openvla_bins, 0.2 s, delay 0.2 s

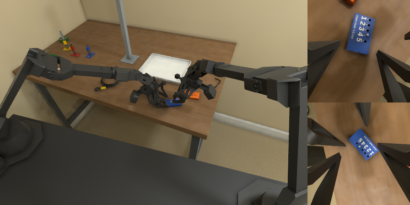R 105 -28 835, -35 50 80, 39 -70 60, 66. L 57 -6 879, 62 51 60, 7 72 -69, 66. Camera 669, -6 -67 -74

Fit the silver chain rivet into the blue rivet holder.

138 121 114 128 128 129 255 114 112 110 128 128 127 255
